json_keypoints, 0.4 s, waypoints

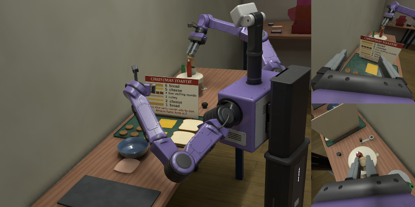R 590 -259 239, 6 67 -74, 100 -8 0, 20. L 429 303 265, 60 -75 -27, -80 -59 -13, 94. Base. Camera -663 1327 844, 64 -65 -41, -73 -67 -9
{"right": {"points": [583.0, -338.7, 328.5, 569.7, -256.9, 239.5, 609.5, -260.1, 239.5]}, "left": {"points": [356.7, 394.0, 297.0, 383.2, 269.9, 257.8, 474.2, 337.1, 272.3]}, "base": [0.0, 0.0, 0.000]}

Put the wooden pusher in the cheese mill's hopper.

{"right": {"points": [583.2, -338.5, 312.6, 579.6, -257.4, 223.6, 600.0, -259.1, 223.7]}, "left": {"points": [356.5, 393.9, 297.1, 383.1, 269.7, 257.9, 474.0, 336.9, 272.5]}}
